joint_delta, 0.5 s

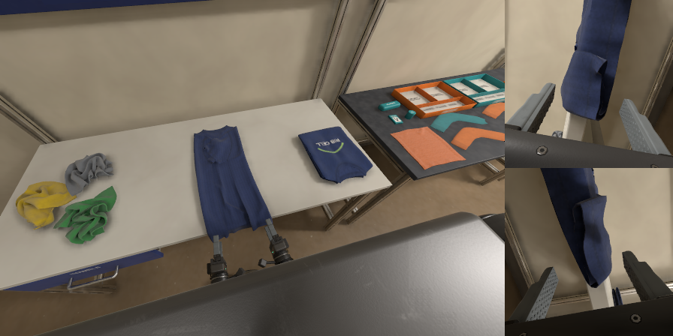R joints -21 1 -24 69 23 39 -83, 356 -148 806, 99 10 -4, 4 1 100, 78. L joints -20 -8 -28 61 29 43 -85, 343 75 804, 100 -7 -4, -4 0 -100, 78. Torso joints 917. Base. Head -14 54. Camera 122 -18 1603, 56 -14 -81, -25 -97 0

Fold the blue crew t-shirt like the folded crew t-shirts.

R509499500496498493500500 L508498502496499496500500
